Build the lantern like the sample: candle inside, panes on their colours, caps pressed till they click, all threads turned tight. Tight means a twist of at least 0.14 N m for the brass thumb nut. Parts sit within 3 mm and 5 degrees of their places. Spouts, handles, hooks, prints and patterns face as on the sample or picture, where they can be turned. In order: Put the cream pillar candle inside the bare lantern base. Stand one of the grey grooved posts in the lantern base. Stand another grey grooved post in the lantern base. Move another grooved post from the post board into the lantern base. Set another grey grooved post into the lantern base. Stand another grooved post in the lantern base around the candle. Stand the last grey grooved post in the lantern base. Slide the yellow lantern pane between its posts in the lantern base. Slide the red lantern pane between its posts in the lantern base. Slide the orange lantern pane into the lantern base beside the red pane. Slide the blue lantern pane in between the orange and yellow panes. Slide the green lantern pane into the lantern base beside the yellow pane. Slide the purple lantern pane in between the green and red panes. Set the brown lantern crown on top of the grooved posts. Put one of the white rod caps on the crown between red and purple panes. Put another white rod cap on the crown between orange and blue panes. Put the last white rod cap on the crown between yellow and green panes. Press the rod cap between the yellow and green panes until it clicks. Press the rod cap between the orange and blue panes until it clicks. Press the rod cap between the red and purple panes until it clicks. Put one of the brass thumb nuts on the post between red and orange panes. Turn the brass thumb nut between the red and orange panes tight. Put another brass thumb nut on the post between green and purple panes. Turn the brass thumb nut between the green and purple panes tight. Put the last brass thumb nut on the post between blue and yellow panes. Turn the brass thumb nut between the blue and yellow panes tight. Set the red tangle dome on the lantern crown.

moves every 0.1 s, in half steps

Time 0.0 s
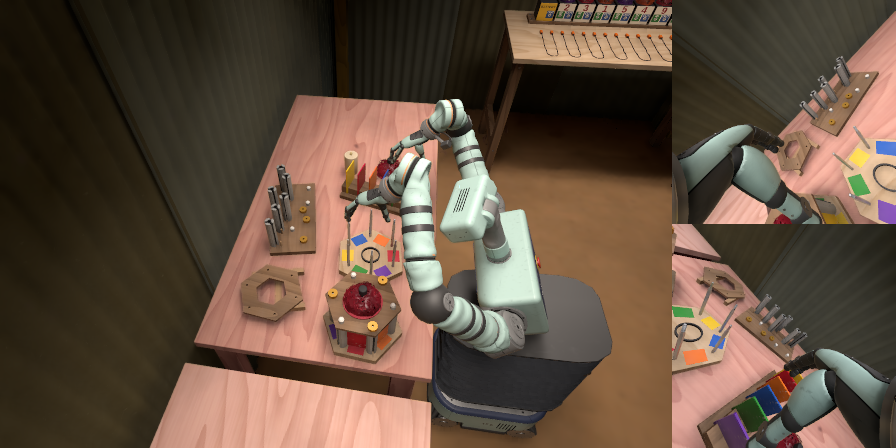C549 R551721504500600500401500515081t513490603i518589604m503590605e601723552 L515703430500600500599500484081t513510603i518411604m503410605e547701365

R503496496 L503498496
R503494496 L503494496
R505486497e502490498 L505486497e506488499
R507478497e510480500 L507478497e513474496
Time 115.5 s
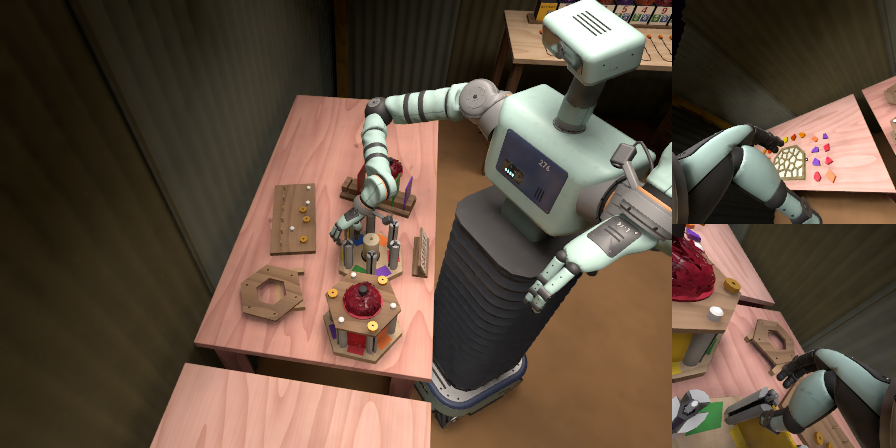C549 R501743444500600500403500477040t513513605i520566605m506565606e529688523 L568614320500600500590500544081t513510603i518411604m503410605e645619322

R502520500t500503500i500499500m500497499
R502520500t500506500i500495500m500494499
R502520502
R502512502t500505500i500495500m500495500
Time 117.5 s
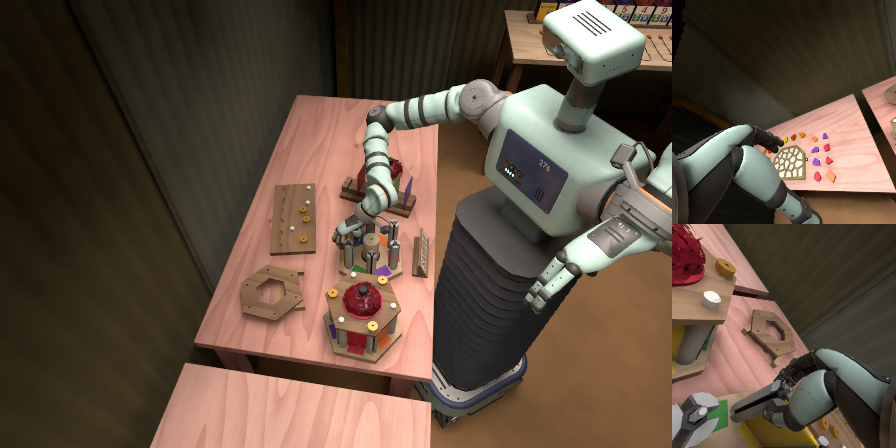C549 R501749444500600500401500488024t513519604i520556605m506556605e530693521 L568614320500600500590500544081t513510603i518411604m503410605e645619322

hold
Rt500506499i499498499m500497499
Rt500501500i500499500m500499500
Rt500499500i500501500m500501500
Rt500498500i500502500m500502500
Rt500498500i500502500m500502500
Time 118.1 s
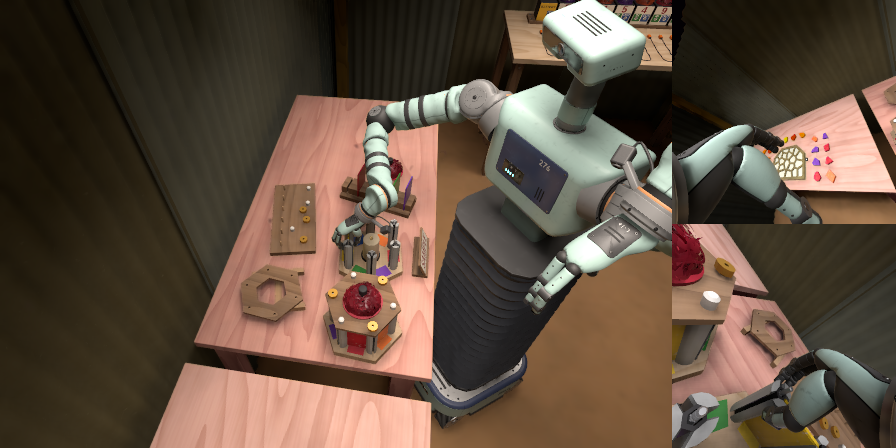C549 R501749444500600500401500488027t513518604i520557605m506558605e530693521 L569614320500600500590500544081t513510603i518411604m503410605e645619322

R502498500t500498500i500503500m500503500
Rt500495500i500507500m500507500
Rt500496500i500507500
hold
Rt500499500
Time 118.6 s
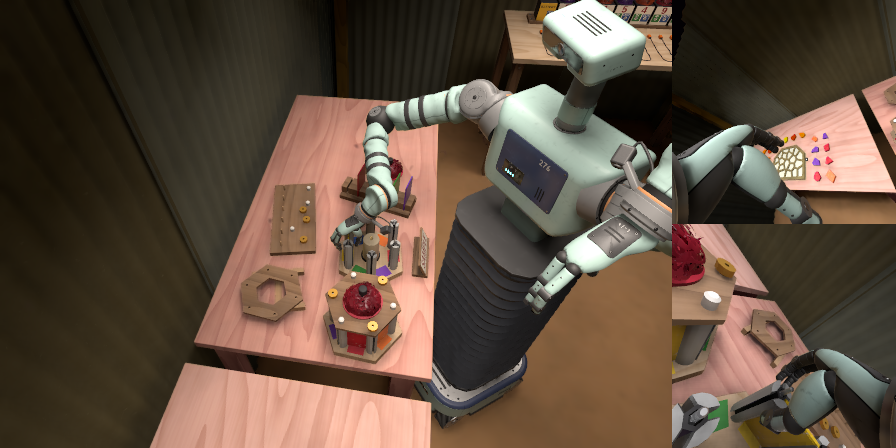C549 R501749444500600500401500488039t513513604i520565605m506565605e530693521 L568614320500600500590500544081t513510603i518411604m503410605e645619322

hold
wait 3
R502492502e496492499
R502482502e494486501
R502466502
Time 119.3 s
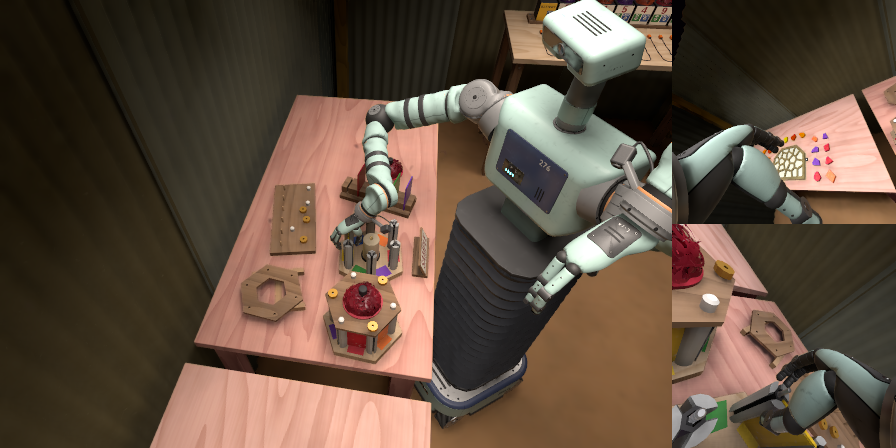C549 R501747444500600500401500488040t513513604i520565605m506565605e529692521 L568614320500600500590500544081t513510603i518411604m503410605e645619322

R502444500
R502436500
R502450502
R502468500
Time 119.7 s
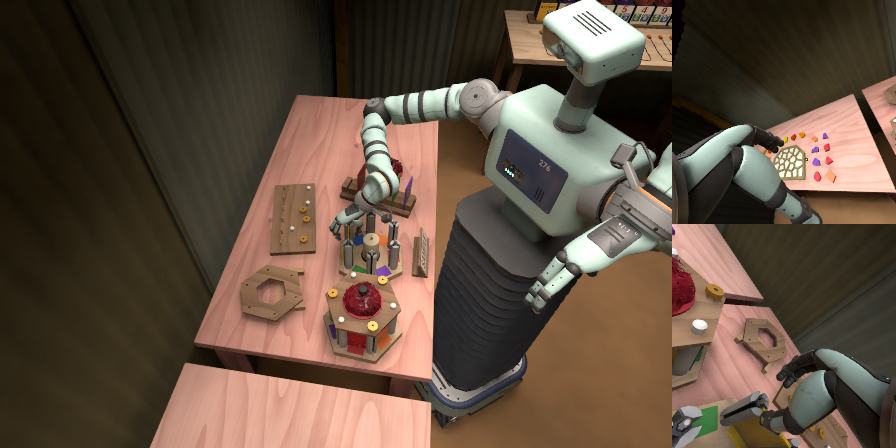C549 R501737444500600500401500488040t513513604i520565605m506565605e527686522 L568614320500600500590500544081t513510603i518411604m503410605e645619322

R502484500
hold
hold
hold
B498507492
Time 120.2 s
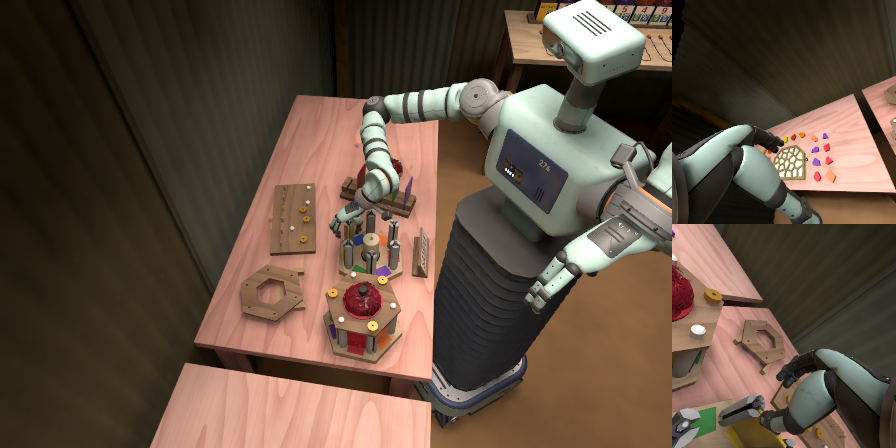C549 R501734443500600500401500488040t513513604i520565605m506565605e527685522 L568614320500600500590500544081t513510603i518411604m503410605e645619322

B495521476
B493536458
B491545448
B490547447
